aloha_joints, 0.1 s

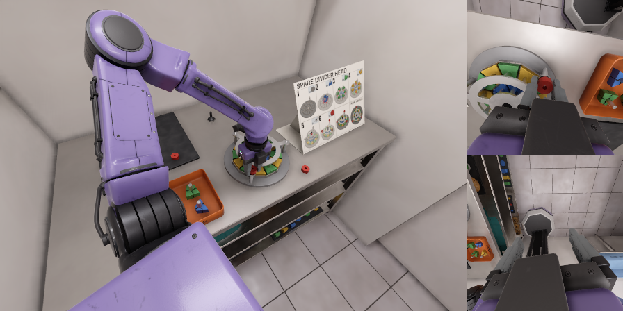R joints 151 45 65 107 -2 -123 99, 388 -170 385, 0 0 -100, 0 -100 0, 94. L joints 161 48 -1 123 -47 -60 -55, 407 350 93, 0 0 -100, -98 20 0, 30. Torso joints 734. Base. Head 52 48. Camera 99 62 628, 41 53 -74, 79 -62 0
[2.804, 0.833, -0.017, 2.141, -0.829, -1.039, -0.965, 0.32, 2.633, 0.784, 1.142, 1.869, -0.042, -2.148, 1.730, 1.00, 0.734, 0.000, 0.000, 0.000, 0.906, 0.838]

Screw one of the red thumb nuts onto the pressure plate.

[2.807, 0.897, 0.001, 2.138, -0.858, -1.092, -1.161, 0.00, 2.633, 0.784, 1.142, 1.869, -0.042, -2.148, 1.730, 1.00, 0.734, 0.000, 0.000, 0.000, 0.905, 0.837]
